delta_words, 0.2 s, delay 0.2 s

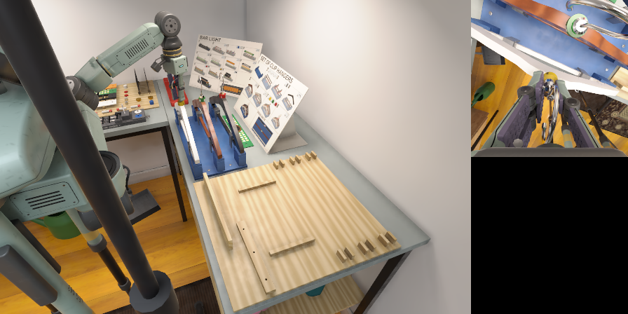R -222 442 919, 0 100 -1, 69 0 -72, 16. Base. Camera 681, -2 63 77, 100 3 0

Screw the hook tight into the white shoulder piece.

R right 0 cw 2 close 15 B500500500
